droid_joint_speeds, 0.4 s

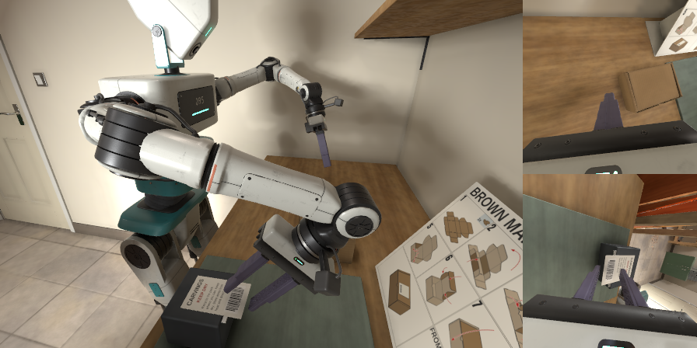R joints 98 40 -122 62 -63 109 101, 411 -377 104, -64 -6 -77, -76 -7 64, 47. L joints 116 49 -120 106 -80 51 53, 528 175 159, 31 -29 -90, -4 -95 29, 0. Torso joints 389. Base. Camera 540 -683 493, -26 87 -41, 96 28 -1

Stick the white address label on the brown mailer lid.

[0.03, 0.07, 0.00, 0.14, -0.01, -0.02, 0.06, 0.84, 0.00, 0.00, 0.00, 0.00, 0.00, 0.00, 0.00, 1.00, 0.000, 0.000, 0.000, 0.000]
